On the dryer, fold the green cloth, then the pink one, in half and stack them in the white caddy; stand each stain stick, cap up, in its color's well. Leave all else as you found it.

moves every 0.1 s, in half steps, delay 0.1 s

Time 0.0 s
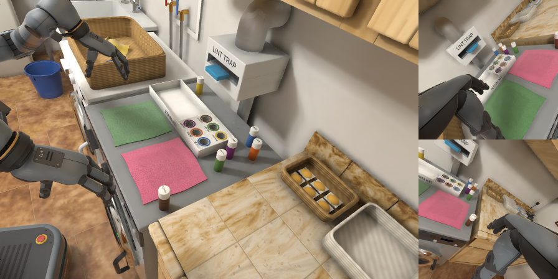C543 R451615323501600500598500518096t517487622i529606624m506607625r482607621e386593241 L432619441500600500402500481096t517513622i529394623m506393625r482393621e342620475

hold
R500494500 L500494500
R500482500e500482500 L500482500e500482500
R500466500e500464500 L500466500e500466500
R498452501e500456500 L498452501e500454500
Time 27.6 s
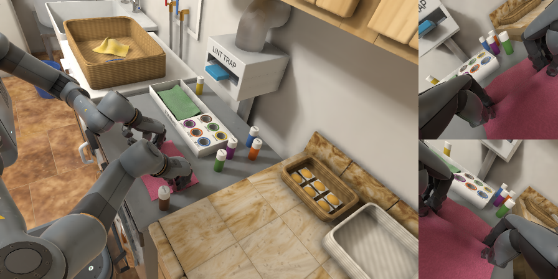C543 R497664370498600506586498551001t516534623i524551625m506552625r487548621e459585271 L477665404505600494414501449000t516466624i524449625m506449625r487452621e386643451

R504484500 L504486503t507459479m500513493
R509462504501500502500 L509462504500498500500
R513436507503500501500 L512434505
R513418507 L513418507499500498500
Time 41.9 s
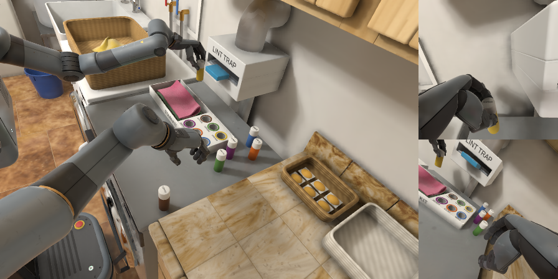C543 R504633368513599507585486551034t517521623i526572625m506572624r485572621e450568267 L509628494552584487444523421026t516475624i525432625m506433625r486439621e389633462

L461508394
L461510394
L462510396499502503500
L464510395e481532472
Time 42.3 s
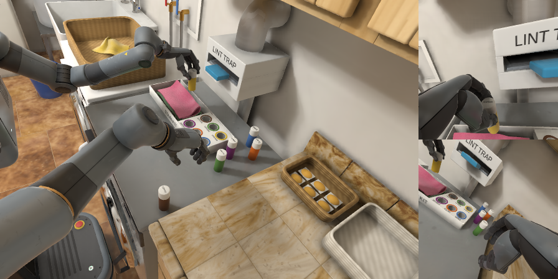C543 R504633368513599507585486551034t517521623i526572625m506572624r485572621e450568267 L501630472552584487444522420026t516475624i525432625m506433625r486439621e383642454

L466510391e484528470
L484512396498500501500e500520464
L508512394e518506466
L542514406e541484488
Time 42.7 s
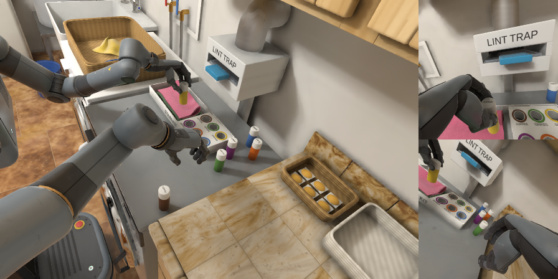C543 R504633368513599507585485551034t517521623i526572625m506572624r485572621e450568267 L496632449552585486444522420026t516475624i525432625m506433625r486439621e383646448

L572514422499502503500e562458506
L590516438e574438516
L596514446e577426514
L599514451497500499500e578418507
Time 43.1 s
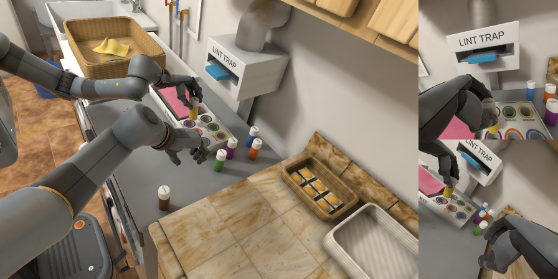C543 R504633368513599507585486551034t517521623i526572625m506572624r485572621e450568267 L512635433550585486443521421026t516475624i525432625m506433625r486439621e398635450

L597510452e578414494
L581510460e563430479
L558512472e543460469
L533510485
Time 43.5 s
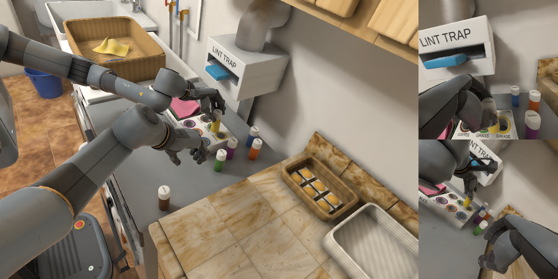C543 R504633367513599507585486551034t517521623i526572625m506572624r485572621e450568267 L531638424551585485443520420026t516475624i525432625m506433625r486439621e411620446

L512504496
hold
hold
L500500500
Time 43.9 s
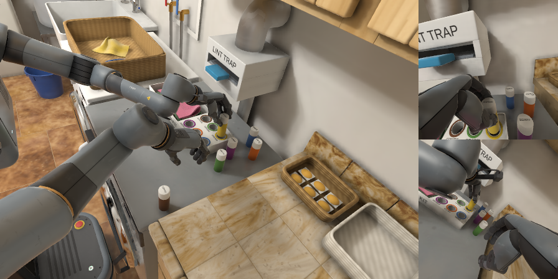C543 R504633368513599507585486551034t517521623i526572625m506572624r485572621e450568267 L534639423551585485443520420026t516475624i525432625m506433625r486439621e412620444

L504502498503500501500
L504506498505500502500
L502512499
L500518500
